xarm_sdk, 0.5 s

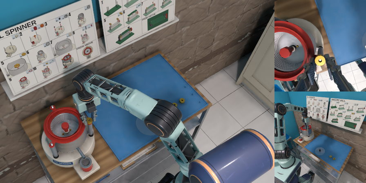R 536 70 237, 0 0 -100, -36 -93 0, 27. Base. Camera -3 525 1445, 32 -48 -82, -78 -62 6
arm.set_servo_cartesian([535.8, 70.3, 236.6, -179.9, 0.2, -20.9])
arm.set_gripper_position(167)
base.move(0.0, 0.0, 0.0)

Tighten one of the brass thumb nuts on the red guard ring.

arm.set_servo_cartesian([535.4, 70.1, 237.5, -180.4, 0.2, -80.6])
arm.set_gripper_position(2)
base.move(-0.1, 0.0, 0.0)
